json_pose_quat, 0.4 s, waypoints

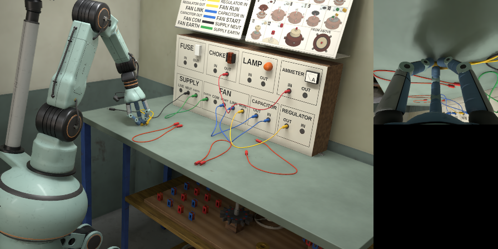R 392 89 18, 13 -28 -95, 99 -6 16, 8, tips 0 -12 147, 10 6 146, -11 6 146. Base. Camera -693 -1259 630, 67 66 -34, 72 -69 7
{"arm": {"position": [0.392, 0.089, 0.018], "rotation": [0.150, 0.726, 0.669, -0.046], "gripper": 0.008, "thumb": [0.000, -0.012, 0.147], "index": [0.010, 0.006, 0.146], "middle": [-0.011, 0.006, 0.146]}, "base": [0.000, 0.000, 0.000]}

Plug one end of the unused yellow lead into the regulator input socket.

{"arm": {"position": [0.387, 0.099, 0.016], "rotation": [0.149, 0.725, 0.671, -0.046], "thumb": [0.000, -0.012, 0.146], "index": [0.011, 0.006, 0.146]}}
